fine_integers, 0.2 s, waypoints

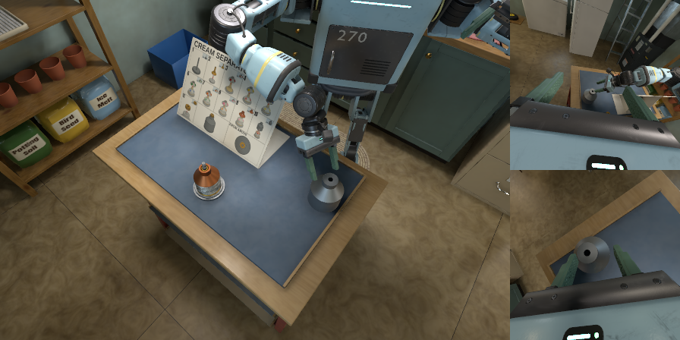R 544 -86 172, 43 37 -82, 64 -77 0, 66. L 422 184 520, 64 -66 -39, -67 -73 13, 110. Base. Camera 1064 -186 903, -55 -11 -83, -19 98 0
54418,-8588,17199,-26484,-9585,-8228,6558,42169,18440,52033,21479,-7318,13408,11000,0,0,0

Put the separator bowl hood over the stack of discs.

54388,-6286,17249,-26142,-10183,-8125,6558,42147,18428,52076,21466,-7323,13416,11000,-19,-9,-1
